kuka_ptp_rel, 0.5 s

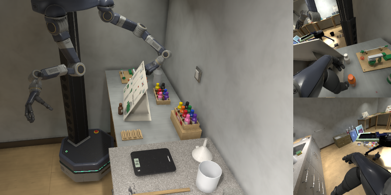R joints -14 18 98 101 29 -60 6, 358 -560 241, 76 7 -64, 9 -100 0, 96, tips 15 -12 123, 21 106 124, 4 106 125, -13 107 122, -28 104 102. L joints 55 62 -98 46 97 -100 -118, 366 378 136, -31 16 -94, 46 89 0, 41, tips 14 -19 125, 24 -75 126, 7 -74 125, -10 -40 66, -21 -39 60. Torso joints 825. Base. Camera 1420 -1107 1067, -48 69 -54, 79 61 6

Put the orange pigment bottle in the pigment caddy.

L: PTP_REL {A1 -0.75, A2 -3.55, A3 -0.55, A4 -5.01, A5 -2.29, A6 2.73, A7 -4.17}
L: GRIP(33.6)
L: SET_thumb({thumb_x 0.8, thumb_y -5.6, thumb_z 0.3})
L: SET_index({index_x 0.0, index_y 2.3, index_z 0.4})
L: SET_middle({middle_x 0.0, middle_y 1.6, middle_z 0.0})
